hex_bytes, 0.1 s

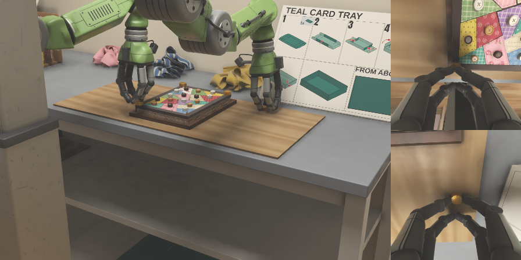R 205 452 1347, 13 99 -8, 54 0 84, 19, tips 18 -15 146, 18 20 147, -18 5 147, -18 -8 147. L -161 412 1295, -5 100 -8, 84 0 -53, 1, tips 19 6 147, 18 -11 147, -18 -6 148, -18 7 148. Base. Camera 476, 0 37 93, 100 0 0

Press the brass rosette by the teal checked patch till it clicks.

7FD7FC7FD800800800F86800800800800800800800800800800800800803803821800800800FFF80080080080081D801800800800800800800800800800
